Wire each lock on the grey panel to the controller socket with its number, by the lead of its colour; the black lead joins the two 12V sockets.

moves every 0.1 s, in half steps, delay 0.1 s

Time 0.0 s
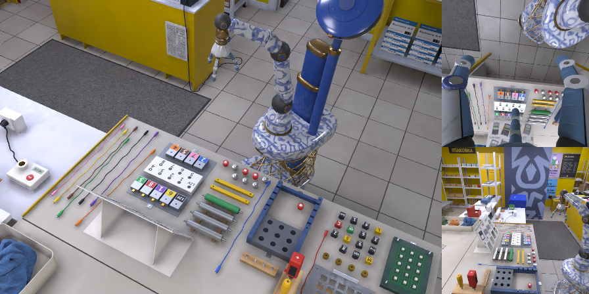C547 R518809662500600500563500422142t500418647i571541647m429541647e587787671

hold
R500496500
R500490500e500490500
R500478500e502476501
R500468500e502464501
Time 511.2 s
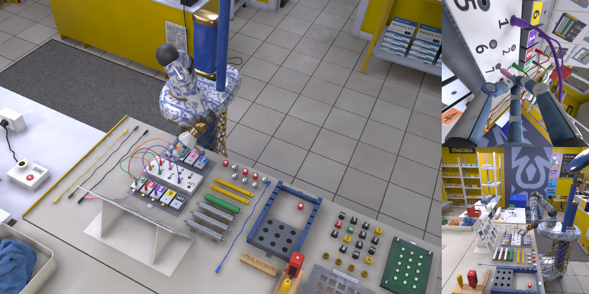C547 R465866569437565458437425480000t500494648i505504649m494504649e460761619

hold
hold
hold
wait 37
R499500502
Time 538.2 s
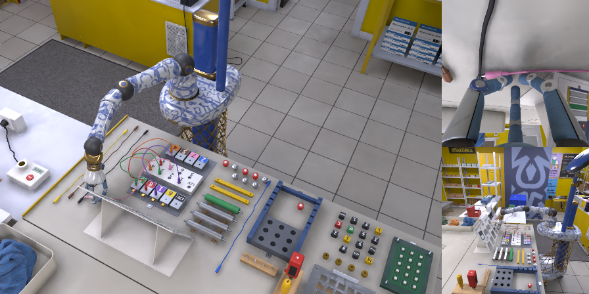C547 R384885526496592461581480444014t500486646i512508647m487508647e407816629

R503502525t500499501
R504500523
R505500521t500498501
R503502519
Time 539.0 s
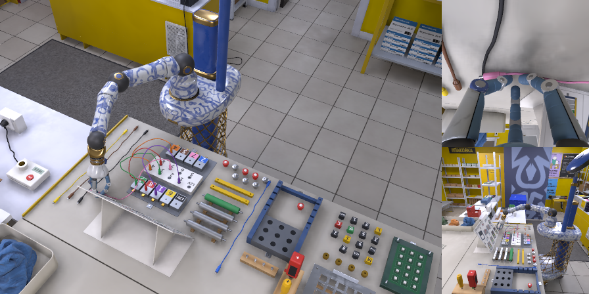C547 R385885534496592461581480444015t500484647i513508647m487508647e401812638

R501470498500484506500t500501500
R502478501500488504500
hold
hold
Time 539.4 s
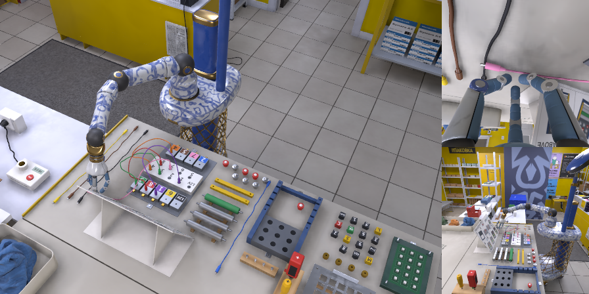C547 R386880533496592461585483451015t500485647i513508647m487508647e400811638

hold
hold
hold
hold
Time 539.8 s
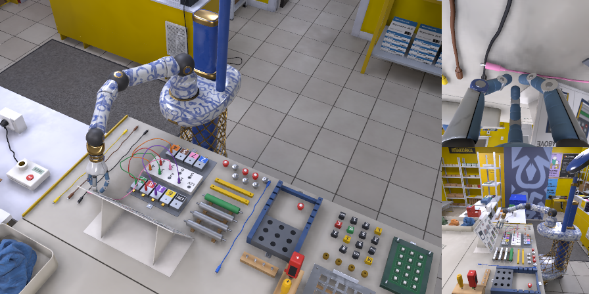C547 R386880533496592461585483451015t500485647i513508647m487508647e401811638

hold
hold
R500500500510494508500
R501498498519488516500
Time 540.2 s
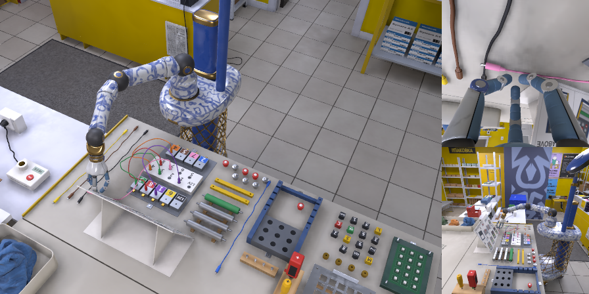C547 R385880533496592462586483451015t500485647i513508647m487508647e401810637

R503498497529480524500
R503498499535476531500
R503498499537472538500
R504500500535470544500
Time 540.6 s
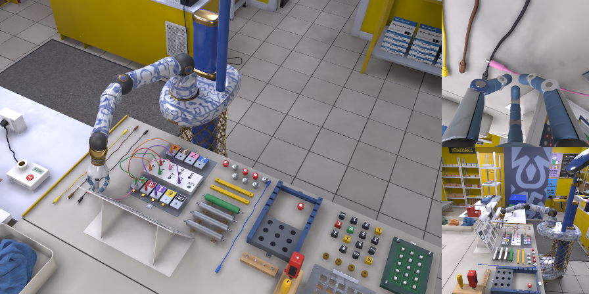C547 R385880534483597480593509464015t500485647i513508647m487508647e411808624

R506502502531468547500e542494458
R506504502529466548500
R506508502523468546500
R504508501518470541500
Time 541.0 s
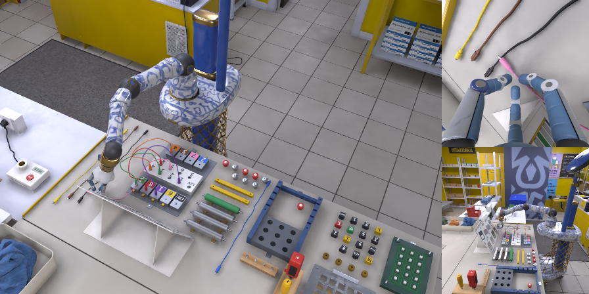C547 R386881534456589493590544491015t500485647i513508647m487508647e418806618

R504508501513476533500
R503506503508482524500
R504502501504490512500
hold
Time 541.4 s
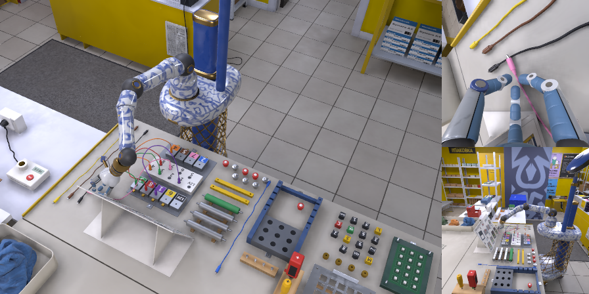C547 R386882534439579492579561508015t500485647i513508647m487508647e420804616

hold
hold
R497502501
R493504497500502500500
R489504496
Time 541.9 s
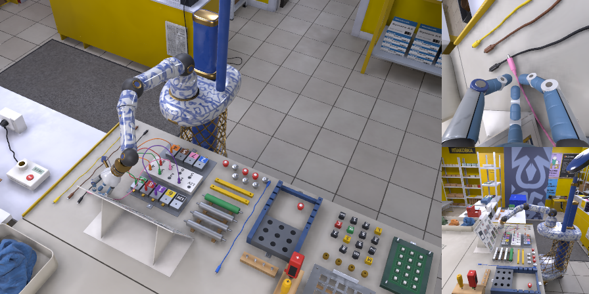C547 R386882535438578492578562510015t500485647i513508647m487508647e421804616

R491504496500504500500
R490504498500504500500
R491506496
R493508497
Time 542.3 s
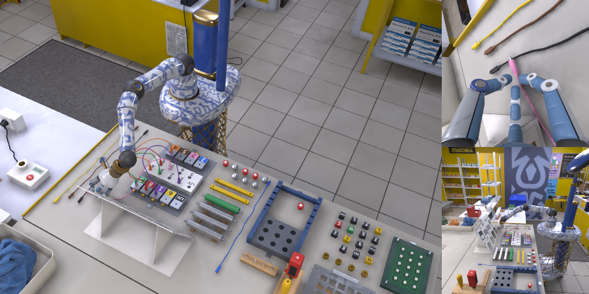C547 R383883534438578493578562508015t500485647i513508647m487508647e422807615

R494508500
R496506500
R498506499
R500506500
